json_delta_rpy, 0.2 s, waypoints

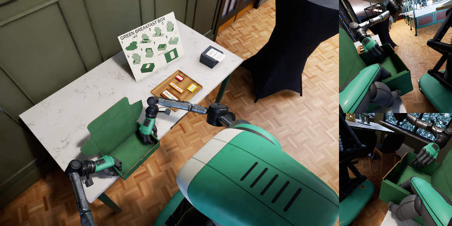R 446 -143 802, -36 5 -93, -6 99 8, 4, tips 21 39 123, 20 58 124, 4 57 124, -12 56 120, -28 57 109. L 462 105 817, -39 -11 -91, 11 98 -16, 3, tips 15 -40 123, 16 -58 124, 4 -58 123, -12 -58 120, -28 -60 109. Base. Camera 97 207 1864, 31 -43 -85, -78 -62 3

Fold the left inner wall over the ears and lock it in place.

{"right": {"position": {"x": 1.5, "y": -1.2, "z": -1.1}, "rotation": {"roll": -0.4, "pitch": 2.0, "yaw": -0.4}, "grip": 0.00, "thumb": {"thumb_x": -4.2, "thumb_y": 12.6, "thumb_z": -4.7}, "index": {"index_x": -0.2, "index_y": -6.1, "index_z": -2.0}, "middle": {"middle_x": 0.0, "middle_y": -0.3, "middle_z": -0.6}, "ring": {"ring_x": -0.6, "ring_y": 1.0, "ring_z": 0.7}, "little": {"little_x": 0.4, "little_y": 0.3, "little_z": 0.0}}, "left": {"position": {"x": 3.8, "y": -0.1, "z": -2.3}, "rotation": {"roll": 0.0, "pitch": 0.0, "yaw": 0.5}, "grip": 0.00, "thumb": {"thumb_x": 4.1, "thumb_y": -31.2, "thumb_z": -16.2}, "index": {"index_x": 3.7, "index_y": 20.9, "index_z": -9.0}, "middle": {"middle_x": 0.5, "middle_y": 8.7, "middle_z": -3.5}, "ring": {"ring_x": 0.0, "ring_y": 0.6, "ring_z": -0.1}, "little": {"little_x": 0.2, "little_y": 0.4, "little_z": -0.1}}, "base": {"forward": 0.0, "left": -0.1, "turn_left": 0.0}}
